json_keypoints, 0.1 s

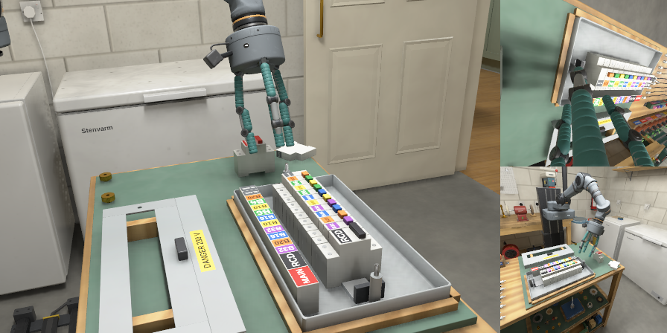R 669 -18 124, 4 -43 -90, 85 -45 26, 66. Base. Camera 436 -789 428, 22 89 -40, 97 -26 -5
{"arm": {"points": [663.9, 33.6, 232.8, 632.6, 1.8, 113.4, 706.0, -37.2, 135.5]}, "base": [0.0, 0.0, 0.000]}

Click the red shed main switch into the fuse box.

{"arm": {"points": [658.5, 86.5, 233.1, 628.5, 55.7, 113.1, 701.6, 16.4, 135.7]}, "base": [0.0, 0.1, 0.000]}
